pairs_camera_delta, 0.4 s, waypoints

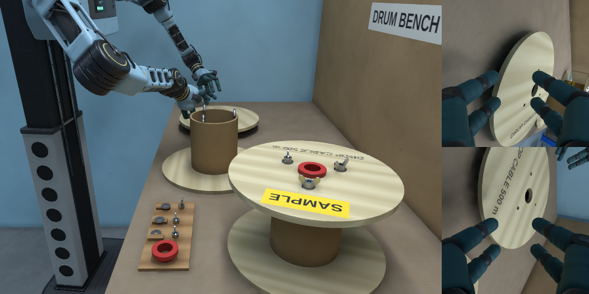R -76 -137 1243, 36 27 89, 28 -94 17, 38, tips 19 -27 131, 19 27 131, -19 27 131, -19 -27 131. L -34 -242 1590, 50 80 -33, 38 -54 -75, 38, tips 19 27 131, 19 -27 131, -19 -27 131, -19 27 131. Base. Camera 1299, 0 -92 -40

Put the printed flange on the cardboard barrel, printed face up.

R: position x=-1 y=+38 z=+16 rotation rx=-0.1 ry=+0.1 rz=+0.0 grip=+1 thumb thumb_x=+0 thumb_y=+0 thumb_z=-1 index index_x=+0 index_y=+0 index_z=+0 middle middle_x=+0 middle_y=+0 middle_z=+0 ring ring_x=+0 ring_y=+0 ring_z=+0 | L: position x=+0 y=+0 z=+0 grip=+1 thumb thumb_x=+0 thumb_y=+0 thumb_z=+0 index index_x=+0 index_y=+0 index_z=+0 middle middle_x=+0 middle_y=+0 middle_z=+0 ring ring_x=+0 ring_y=+0 ring_z=+0 | base forward=+0 left=+0 turn_left=+0.0
